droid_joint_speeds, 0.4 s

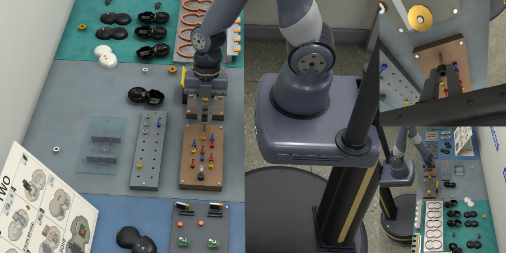R joints 3 28 128 37 29 -125, 316 54 884, 1 29 -96, -100 3 0, 16. Torso joints 528. Base. Camera 313 1020 1902, 3 -67 -74, -100 -5 0

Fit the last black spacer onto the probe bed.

[0.00, 0.10, -0.01, 0.10, -0.07, -0.12, 1.00, 0.000, 0.000, 0.000, 0.000]
